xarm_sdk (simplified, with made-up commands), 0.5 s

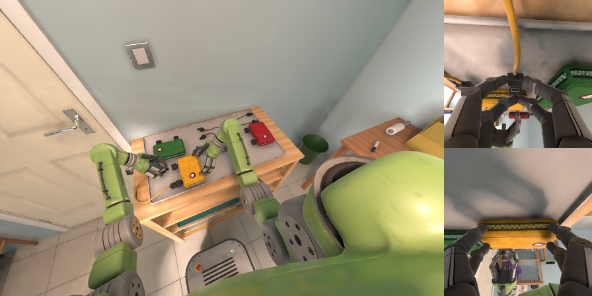R 522 -73 54, -2 64 -77, -100 -3 0, 102, tips 19 -59 147, 18 59 147, -18 59 146, -18 -59 146. L 574 108 44, 2 -60 -80, 100 3 0, 22, tips 19 14 147, 18 -24 147, -18 -5 144, -18 6 144. Base. Head -22 52. Camera 104 -28 701, 57 -23 -79, -37 -93 0
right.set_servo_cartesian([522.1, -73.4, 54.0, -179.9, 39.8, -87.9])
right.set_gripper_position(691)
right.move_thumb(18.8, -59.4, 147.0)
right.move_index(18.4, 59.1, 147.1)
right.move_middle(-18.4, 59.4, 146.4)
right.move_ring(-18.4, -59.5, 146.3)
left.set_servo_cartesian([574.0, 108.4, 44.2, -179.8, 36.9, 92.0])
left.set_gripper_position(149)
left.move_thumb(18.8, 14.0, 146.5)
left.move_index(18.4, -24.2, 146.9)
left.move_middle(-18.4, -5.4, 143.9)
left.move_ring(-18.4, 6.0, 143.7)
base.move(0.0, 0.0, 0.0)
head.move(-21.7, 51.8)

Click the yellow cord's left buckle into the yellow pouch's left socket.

right.set_servo_cartesian([521.8, -73.4, 54.2, -179.9, 39.9, -87.9])
right.set_gripper_position(692)
right.move_thumb(18.4, -58.7, 147.2)
right.move_index(18.4, 59.5, 147.0)
right.move_middle(-18.4, 59.7, 146.3)
right.move_ring(-18.4, -59.8, 146.3)
left.set_servo_cartesian([572.8, 90.9, 45.1, -179.8, 36.9, 92.0])
left.set_gripper_position(45)
left.move_thumb(18.8, 1.8, 141.5)
left.move_index(18.4, -3.2, 139.9)
left.move_middle(-18.4, 3.9, 139.6)
left.move_ring(-18.4, -3.0, 139.5)
